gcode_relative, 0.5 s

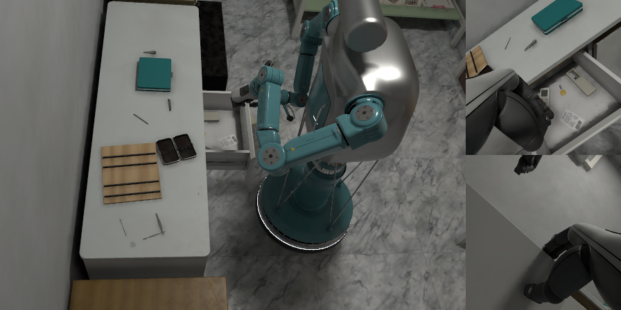R 347 -203 97, 89 3 -46, 46 1 89, 46, tips 15 16 124, 21 77 125, 5 77 125. L 399 -41 258, -24 -21 -95, -97 0 24, 0, tips 21 -44 80, 17 -48 125, 6 -44 74. Base. Camera 663 1112 1598, -13 -56 -82, -99 4 13

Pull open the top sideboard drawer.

T1 G91 G1 X-35.6 Y-0.6 Z0.1 A0.1 B-0.2 C0.0 S30.7
T1 M100 (index) -0.3 1.4 0.4
